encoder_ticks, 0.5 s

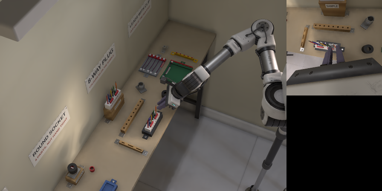R joints 87 105 -99 132 -116 50 59, 701 -131 106, 59 1 -81, 2 -100 0, 13. Torso joints 617. Camera 596 928 1534, 10 -61 -79, -99 -13 -3
3037,3243,922,3555,723,2612,2714,13,617

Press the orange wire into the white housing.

3187,3274,1081,3661,875,2658,2640,53,618
